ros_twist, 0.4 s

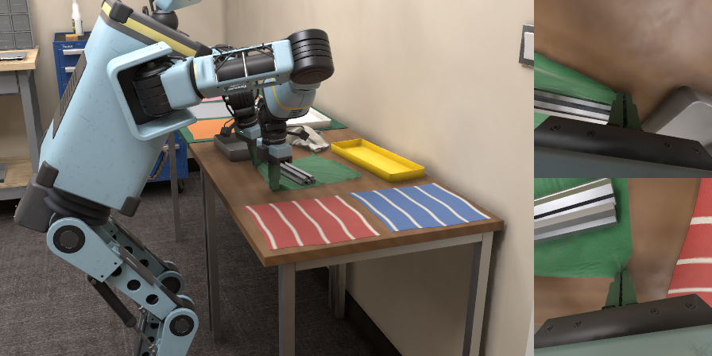R 375 -113 799, -1 0 -100, 21 -98 0, 2. L 385 90 801, 21 4 -98, -22 98 0, 3. Base. Camera -106 -1612 1381, 28 90 -34, 95 -30 -1

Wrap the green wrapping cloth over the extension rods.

right_twist: {linear: {x: 0.000, y: 0.000, z: 0.000}, angular: {x: 0.00, y: 0.00, z: 0.00}}
right_gripper: {position: 0.000}
left_twist: {linear: {x: 0.002, y: 0.000, z: 0.006}, angular: {x: -0.04, y: 0.13, z: 0.00}}
left_gripper: {position: 0.006}
cmd_vel: {linear: {x: 0.000, y: 0.000}, angular: {z: 0.000}}
